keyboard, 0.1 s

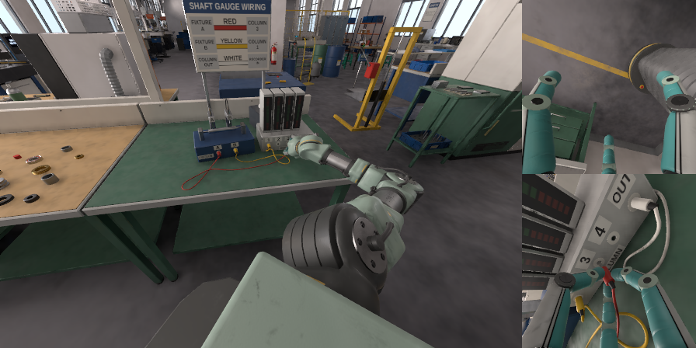R 145 449 739, -15 50 85, 9 87 -49, 11, tips 0 -16 146, 10 6 146, -11 7 146. L -502 292 -204, 0 100 0, 50 0 87, 142, tips 0 82 147, 71 -41 147, -71 -41 147. Base. Head -60 40. Camera 491, 0 64 77, 100 0 0

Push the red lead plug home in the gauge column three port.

R> w1 x11 thumb 0 1 0
